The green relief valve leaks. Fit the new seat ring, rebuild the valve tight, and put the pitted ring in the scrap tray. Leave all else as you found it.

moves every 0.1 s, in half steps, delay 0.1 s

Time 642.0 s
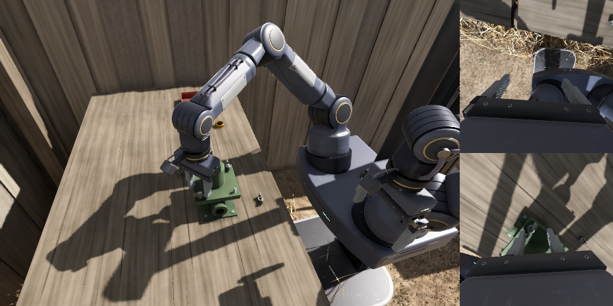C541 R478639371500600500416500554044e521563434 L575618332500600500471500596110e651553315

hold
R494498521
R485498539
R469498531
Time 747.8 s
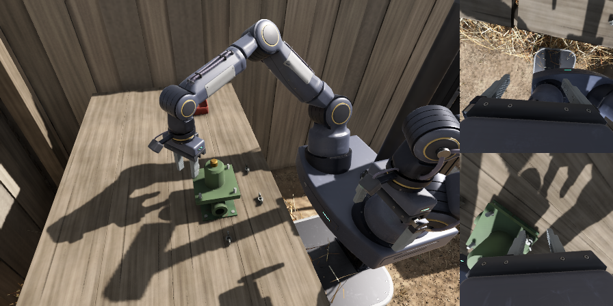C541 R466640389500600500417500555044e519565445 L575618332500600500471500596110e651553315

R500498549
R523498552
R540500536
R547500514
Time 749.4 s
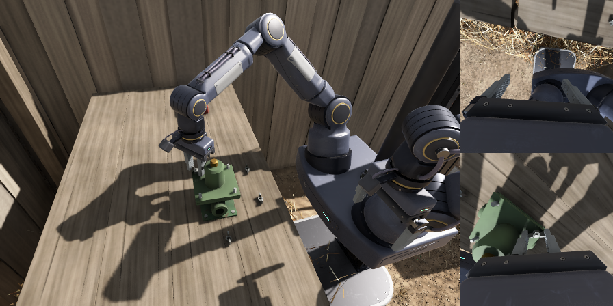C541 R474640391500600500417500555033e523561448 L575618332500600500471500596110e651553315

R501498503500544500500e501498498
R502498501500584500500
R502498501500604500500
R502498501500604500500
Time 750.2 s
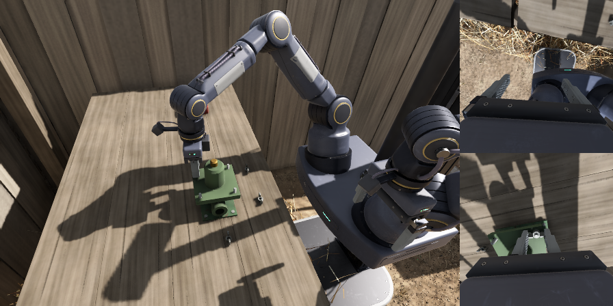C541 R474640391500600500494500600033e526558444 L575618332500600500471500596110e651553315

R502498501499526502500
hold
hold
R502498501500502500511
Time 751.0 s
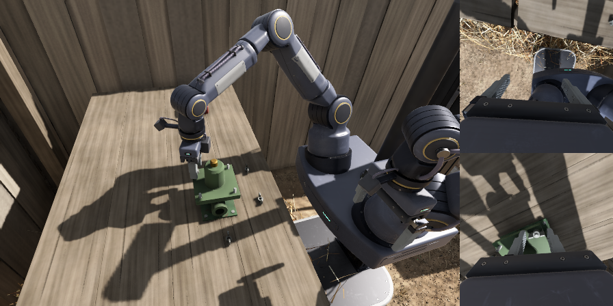C541 R474640391499600500512500599044e527557443 L575618332500600500471500596110e651553315

R502480501
R502460501
R506432501500496500500
R514408498500492500500
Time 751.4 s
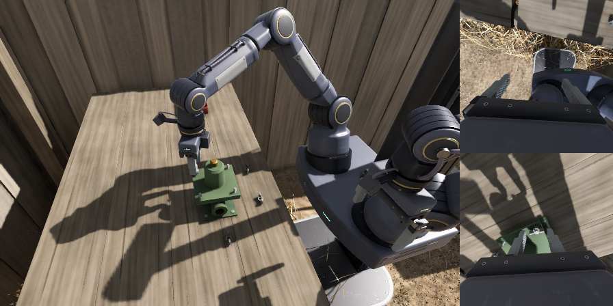C541 R474634391499600500512500599044e528556443 L575618332500600500471500596110e651553315

R540402491500490500500
R568416485500488500500
R591464478500488500500e539474520
R605514474501488498500
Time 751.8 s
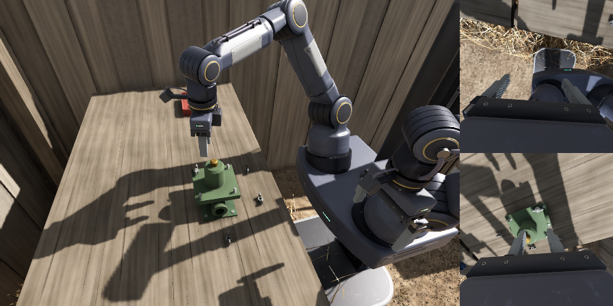C541 R484615388499600500504500600044e536550445 L575618332500600500471500596110e651553315

R605550474501486498500
R597566475500486500500
R589576477498488499500
R579580481498488499500
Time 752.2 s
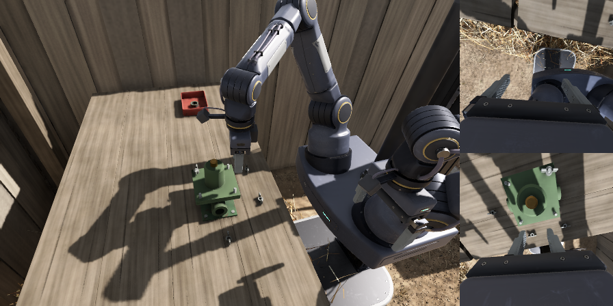C541 R507627382499600500494500600044e543546448 L575618332500600500471500596110e651553315

R565574486500488500500
R555568487500488500500
R538556492498490499500
R525548495499492497500
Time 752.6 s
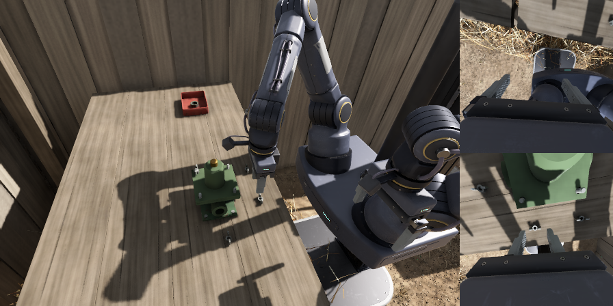C541 R520643379499600500485500599044e542546444 L575618332500600500471500596110e651553315

R512532499500494500500
R504518500
R502508501
hold
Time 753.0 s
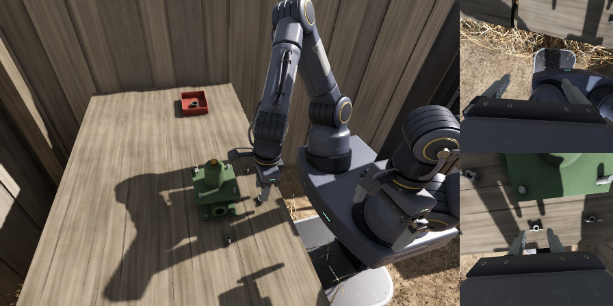C541 R522650378500600500482500598044e540548441 L575618332500600500471500596110e651553315

hold
hold
R499518502500502500500
R499538502
R502536501
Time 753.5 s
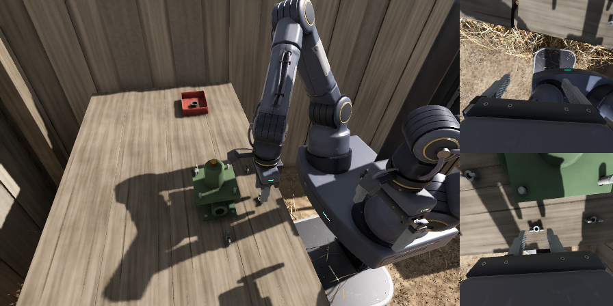C541 R522651378500600500482500598044e539548440 L575618332500600500471500596110e651553315

R502520501
R502508501
hold
hold
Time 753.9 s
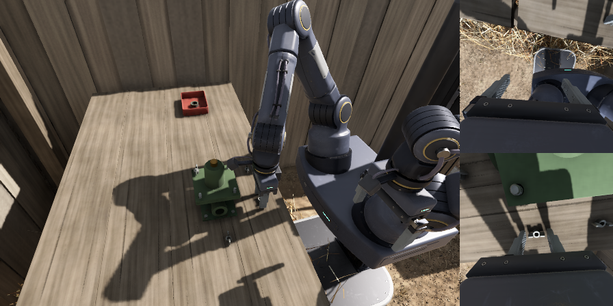C541 R522657378500600500483500598044e537550438 L575618332500600500471500596110e651553315

R501498503500500500474
hold
hold
hold
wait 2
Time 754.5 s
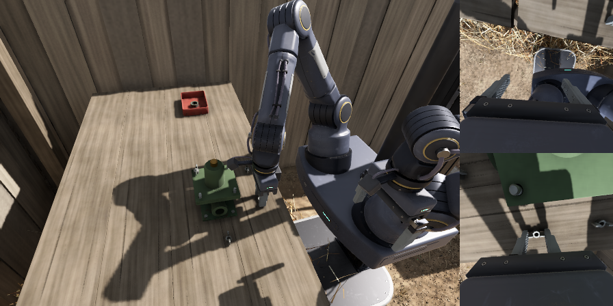C541 R522657378500600500483500598033e537550438 L575618332500600500471500596110e651553315

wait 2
R502488501
R500472500
R487452496
R470434492
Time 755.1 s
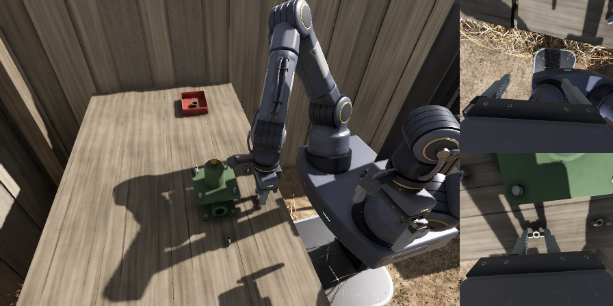C541 R522654378500600500483500598033e538549439 L575618332500600500471500596110e651553315

R454424488500498500500
R445422484
R445434484500498500500e488508501
R451450487e482510496
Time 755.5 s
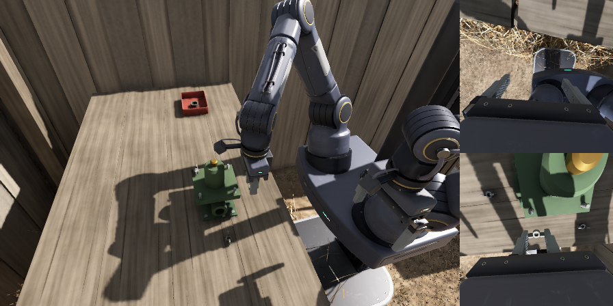C541 R512639375500600500482500598033e539548441 L575618332500600500471500596110e651553315

R456474489500498500500
R467496490
R484510496
R496512500
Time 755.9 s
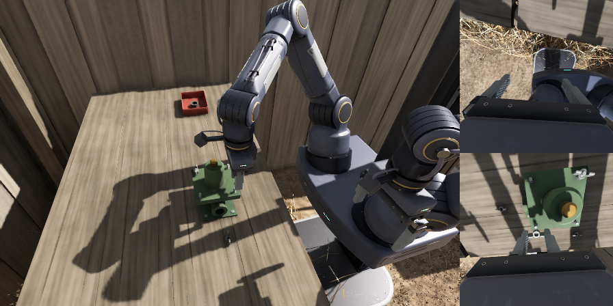C541 R503633373501600500480500598033e535550440 L575618332500600500471500596110e651553315

R502508501
hold
hold
hold
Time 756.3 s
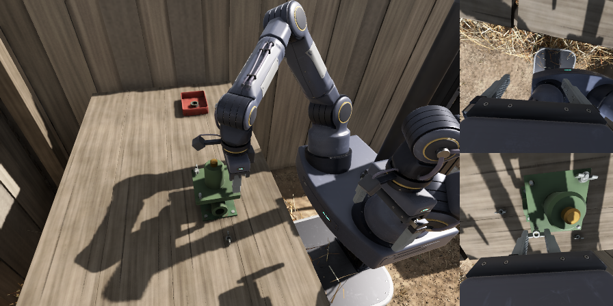C541 R502634372500600500480500598033e535551439 L575618332500600500471500596110e651553315

R502500501
R502502501
R502504501
R504504502
R502504501
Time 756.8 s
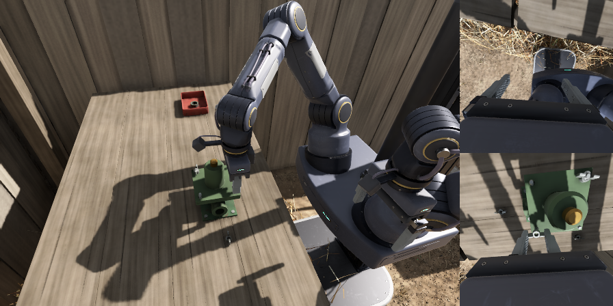C541 R502635372500600500480500598033e534551439 L575618332500600500471500596110e651553315

R499504502
R501504503
R504502502
hold
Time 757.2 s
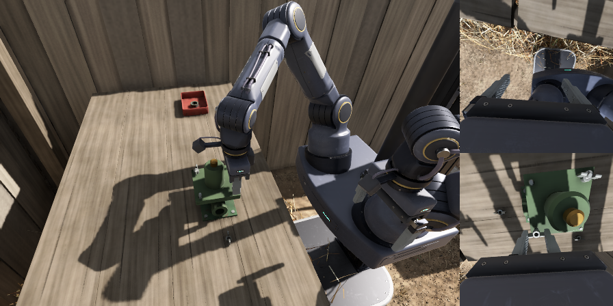C541 R502636372500600500480500598033e534551439 L575618332500600500471500596110e651553315

R503498504
R503500504
R501506503
R502508501
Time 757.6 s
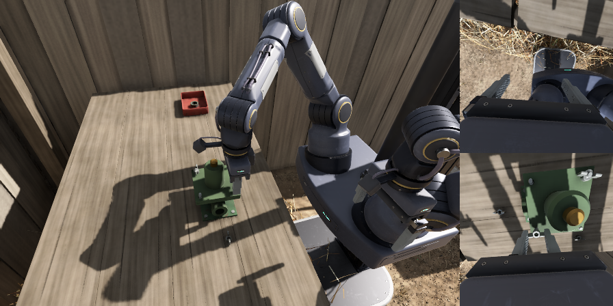C541 R502637372500600500480500598033e534551439 L575618332500600500471500596110e651553315

R502508501
R500506500
hold
hold
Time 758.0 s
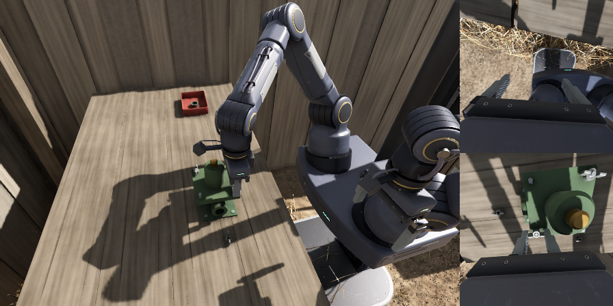C541 R502639372500600500480500598033e534552438 L575618332500600500471500596110e651553315

R502500501499542502500
R502500501499586502500
R502500501500602500500
R502500501500596500511
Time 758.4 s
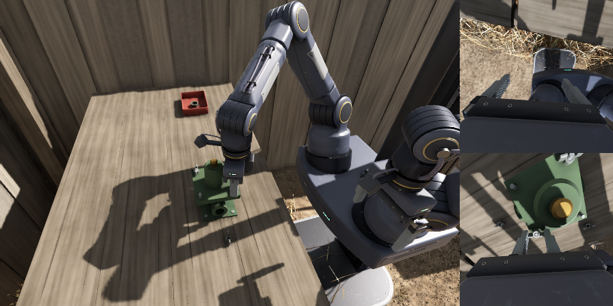C541 R502639372500600500522500598033e536550437 L575618332500600500471500596110e651553315

R502500501499560502500
R502500501499522502500
hold
R502498501500492500500
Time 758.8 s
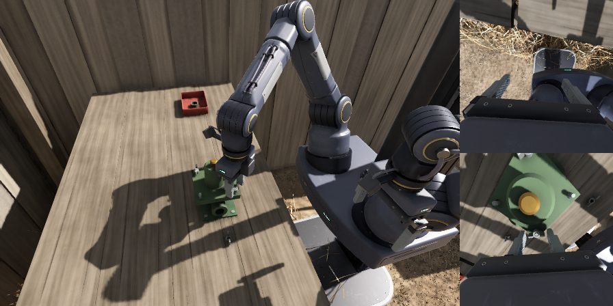C541 R502639372500600500555500583044e538549435 L575618332500600500471500596110e651553315

R502498501500456500500
R502498501500418500500
R502498501500402500500e476514517
R503498499500396500500
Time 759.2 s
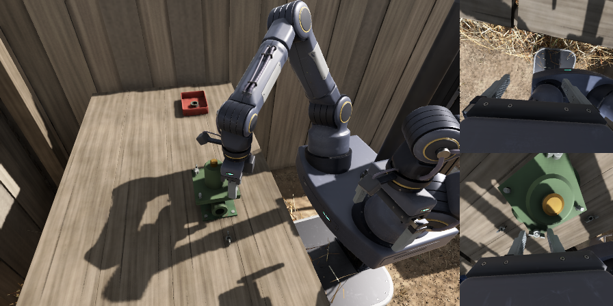C541 R502639372500600500517500599044e537550436 L575618332500600500471500596110e651553315

R511500501500394500500
R521500504500394500500
R530498512500396500500
R534498517500404500500
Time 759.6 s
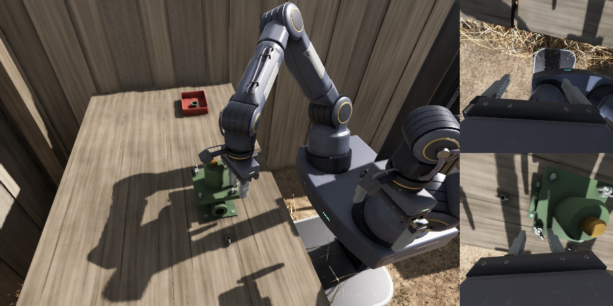C541 R505639372500600500442500582044e533552440 L575618332500600500471500596110e651553315

R538498504500440500500
R536500482500480500500
R521498462
R503498450500500500500
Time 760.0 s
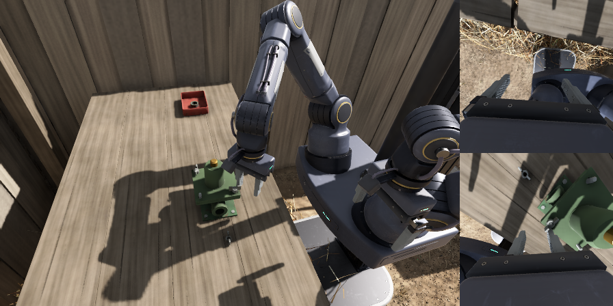C541 R512639371500600500417500555044e533552442 L575618332500600500471500596110e651553315

R478500455
R461500470e474524476
R457500496
R462500522
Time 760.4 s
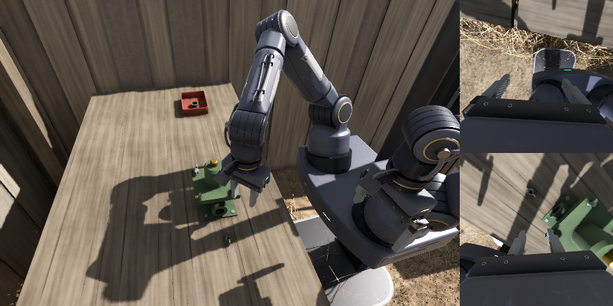C541 R507639363500600500417500555044e529556434 L575618332500600500471500596110e651553315

R484498541
R507498553
R530498546
R545500531
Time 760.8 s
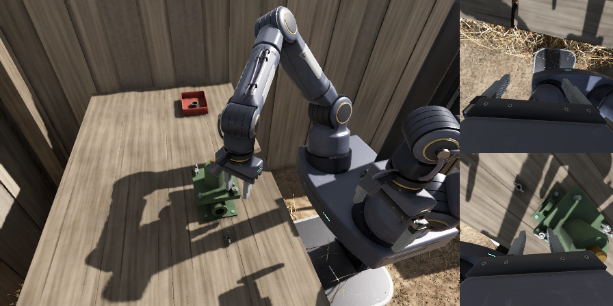C541 R505639371500600500417500555044e529555440 L575618332500600500471500596110e651553315

R546500503
R536500478
R517498457
R494498450
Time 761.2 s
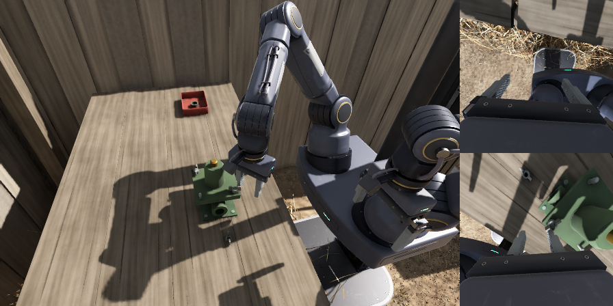C541 R512639371500600500417500555044e533552442 L575618332500600500471500596110e651553315

R471500459
R459500475
R458500504
R470498530
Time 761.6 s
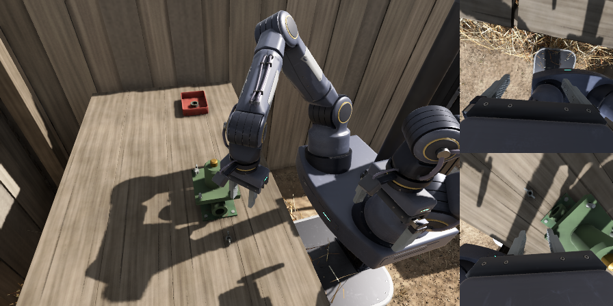C541 R506639363500600500417500555043e529556434 L575618332500600500471500596110e651553315

R488498547
R512500553
R534500544
R547500526
